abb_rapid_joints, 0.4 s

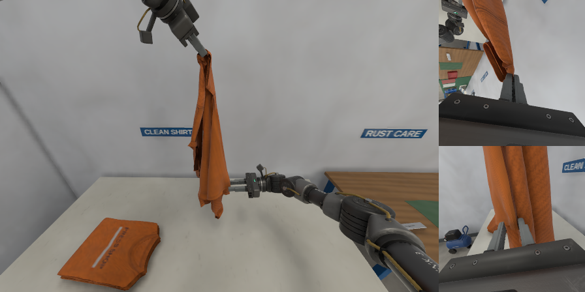R joints 68 21 -89 52 -12 57 -124, 661 -31 342, 0 99 -10, 100 1 4, 27. L joints 143 11 -111 56 -54 33 83, 677 75 869, 65 -44 -62, 76 41 51, 3. Torso joints 932. Base. Head 2 30. Camera 141 3 853, 86 3 -50, 3 -100 0
T_ROB_R: MoveAbsJ [67.9,21.5,-89.2,52.3,-11.6,56.7,-124.1], vmax, fine, tool0;
T_ROB_R: g_MoveTo 27.3;
T_ROB_L: MoveAbsJ [143.1,11.1,-111.4,56.4,-54.4,33.1,82.6], vmax, fine, tool0;
T_ROB_L: g_MoveTo 2.8;
Set_torso [932.4];
Set_base [0.0,0.0,0.0];
Set_head [2.0,30.1];

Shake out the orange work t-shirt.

T_ROB_R: MoveAbsJ [67.4,22.8,-88.9,55.6,-11.4,54.8,-124.2], vmax, fine, tool0;
T_ROB_L: MoveAbsJ [143.1,11.1,-111.3,56.6,-54.3,32.9,82.7], vmax, fine, tool0;
T_ROB_L: g_MoveTo 3.2;
Set_base [0.1,0.0,0.0];
Set_head [2.0,30.2];
